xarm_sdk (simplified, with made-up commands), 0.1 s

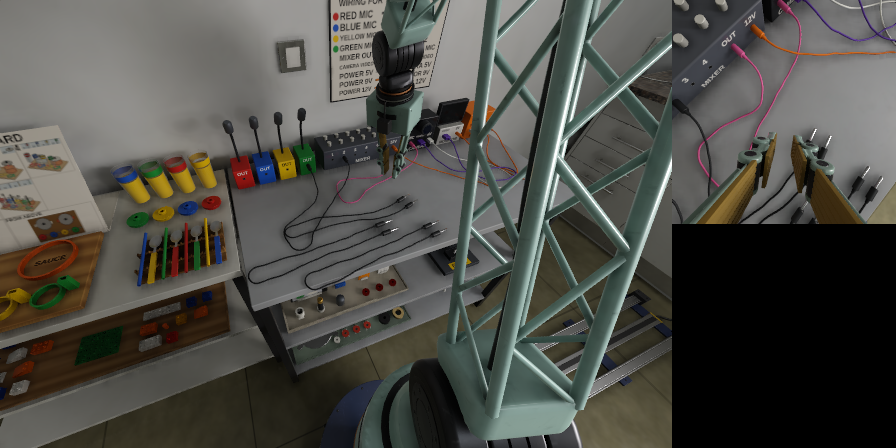R 638 -240 106, 7 -16 -98, -83 -55 3, 25. Base. Head -22 47. Camera 53 180 607, 63 -25 -74, -37 -93 0
arm.set_servo_cartesian([637.6, -239.5, 105.7, 178.2, -10.2, -56.1])
arm.set_gripper_position(122)
base.move(0.0, 0.0, 0.0)
head.move(-21.9, 47.5)

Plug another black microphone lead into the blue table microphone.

arm.set_servo_cartesian([614.4, -255.0, 106.3, 177.0, -11.2, -65.4])
